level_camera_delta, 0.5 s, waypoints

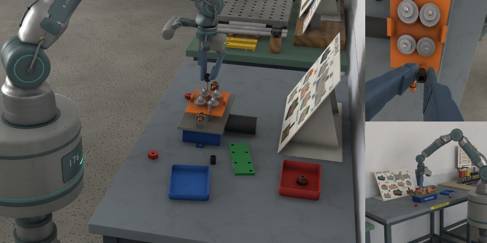R 88 789 1837, -1 100 0, -93 -1 38, 16. Base. Camera 941, 1 46 89, 100 -2 0

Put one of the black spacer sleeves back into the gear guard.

R499512500500500500484 B500500500
